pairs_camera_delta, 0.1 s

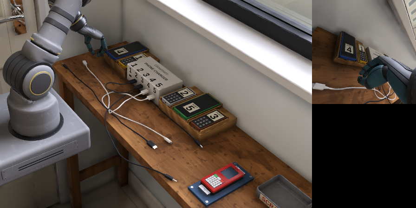R -213 -180 1566, -5 80 60, 100 7 -1, 5, tips 13 33 102, 17 49 103, 3 52 104. Base. Camera 1689, 5 -80 -60

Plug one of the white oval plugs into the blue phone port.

position x=-12 y=-9 z=+12 rotation rx=+0.5 ry=-9.2 rz=-6.9 grip=-1 thumb thumb_x=-1 thumb_y=-9 thumb_z=+3 index index_x=+0 index_y=+5 index_z=+2 middle middle_x=+0 middle_y=+3 middle_z=+2 | base forward=+0 left=+0 turn_left=+0.0
